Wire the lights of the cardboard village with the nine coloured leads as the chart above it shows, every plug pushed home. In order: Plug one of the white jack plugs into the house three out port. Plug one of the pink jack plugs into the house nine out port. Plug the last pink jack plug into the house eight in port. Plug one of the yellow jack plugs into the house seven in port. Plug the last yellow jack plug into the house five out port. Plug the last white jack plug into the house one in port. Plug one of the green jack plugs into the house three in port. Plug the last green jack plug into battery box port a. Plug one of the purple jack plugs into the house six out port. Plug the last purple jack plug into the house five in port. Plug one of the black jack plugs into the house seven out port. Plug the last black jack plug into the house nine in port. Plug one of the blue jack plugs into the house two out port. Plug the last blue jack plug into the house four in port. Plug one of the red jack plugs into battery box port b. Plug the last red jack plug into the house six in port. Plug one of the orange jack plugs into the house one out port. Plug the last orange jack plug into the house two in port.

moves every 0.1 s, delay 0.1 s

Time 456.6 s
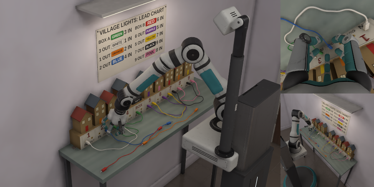C530 R467825710472593523431464562051t500466647i532490647m519527646r480527647l468490646e562701691

R544494522491507500500
R550495525490509500500
R551496526489509500500
R550497526489509500500
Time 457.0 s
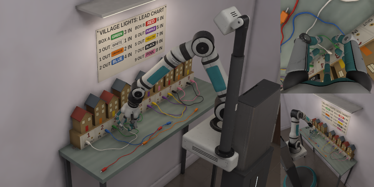C530 R486823719474596514438473574051t500466647i532490647m519527646r480527647l468490646e574695696

R550498526489508499500
R550500525489508499500
R550500525489509499500
R550501526490509499500
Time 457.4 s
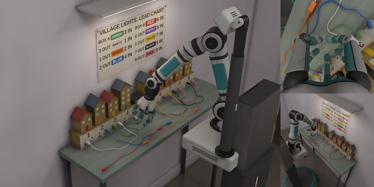C530 R507823730475597500449486585051t500466647i532490647m519527646r480527647l468490646e587691699

R550503526490508500500
R550507525489508500500
R550510525489508499500
R542509521492507499500
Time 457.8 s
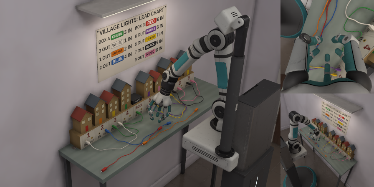C530 R529825741474596488460501592051t500466647i532490647m519527646r480527647l468490646e595689702

R531507515494505499500
R521505510496503499500
R513503507498502499500
R507501504499501499500
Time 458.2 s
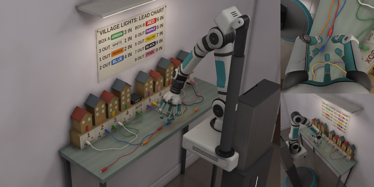C530 R541828747473594481466509594051t500466647i532490647m519527646r480527647l468490646e596690707

R503500501
hold
hold
R500500500503500496500
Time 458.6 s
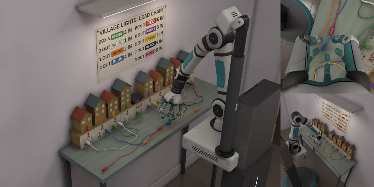C530 R542828747474595481467510594051t500466647i532490647m519527646r480527647l468490646e596690707

R499501500506501492500
R498501499507501491500
R499501500506501491500
R499500500505501493500
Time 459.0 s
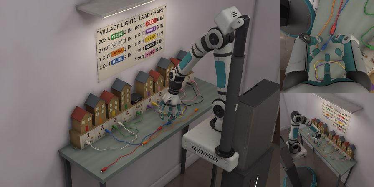C530 R541829747484598489469506595051t500466647i532490647m519527646r480527647l468490646e595690706

R500500500504500496500
R501500500502500498500
hold
hold
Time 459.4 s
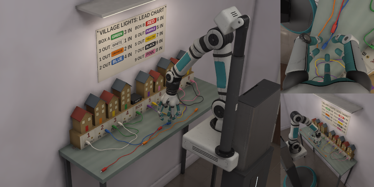C530 R541829747490599493470503595051t500466647i532490647m519527646r480527647l468490646e594690705

R500506500496500505500t500502500i498500500m500499500r501498500l501500500
R499513500492500510500t500505500i495501500m498496500r503496500l504501500
R499516501491500512500
R499515501493500511500t500503499i495502498m497496498r503495498l505502498
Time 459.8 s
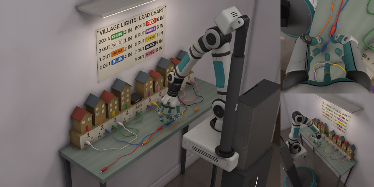C530 R540833747481597486469508595046t500469647i529490647m518525647r482525647l470490647e593691708

R500512501t500501500i499501500m499499500r501499500l501500500
R500508500499500502500t500502499i498501499m499498499r502498499l502501499
R500504500t500505499i493502498m496495498r504494498l506502498
R501503500t500502501i499500501m499499501r501498501l501500501
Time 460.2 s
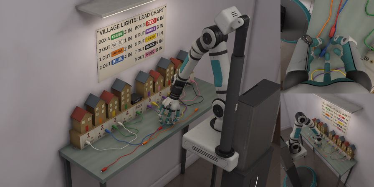C530 R539838747474595481468510594039t500472646i526492646m517523646r484522646l473491646e590693715

Rt500504501i497501501m498498501r502497501l503501501
R501501499t500506501i496502502m497496502r503496502l504501502
R502500500t500509500i491503500m495493500r505493500l509503500
R503500501t500505500i495502500m494492500r503495500l510503500
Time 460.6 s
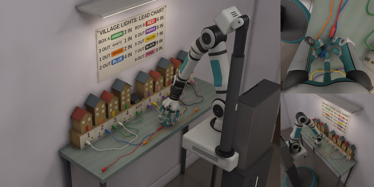C530 R539839747474595481468510594029t500478647i522493647m514519647r487518647l477493647e589694716

R503499501t500505500i494502500m497495500r500499499l500500499
R503499501t500501499i498500499m499499499r501497498l502502498
R503499501t500504498i493502497m497496497r504492496l507504496
R503499501t500501500i499500500m499500500r501496500l504503500
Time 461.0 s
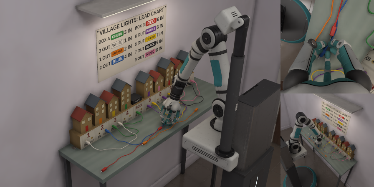C530 R540839748474595481469510594018t500484646i515495646m510513646r490516647l481492646e589694716

R502497501t500500501i501500501m500500501l504503501
R501495500r498497500l502504500
R501491500r498496499
R501487500r498495499l503505498
